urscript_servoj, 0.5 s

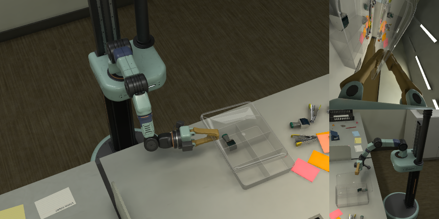R joints 4 74 72 102 84 -57, 483 186 144, 31 95 3, -1 -3 100, 2. Torso joints 649. Camera 1326 -342 1463, -59 24 -77, 40 91 -3
servoj([0.0780, 1.2992, 1.2564, 1.7846, 1.4685, -1.0012])
rq_move(251)
set_torso([0.649])

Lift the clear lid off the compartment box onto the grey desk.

servoj([0.2142, 1.2343, 1.4096, 1.7258, 1.5014, -1.0791])
rq_move(255)
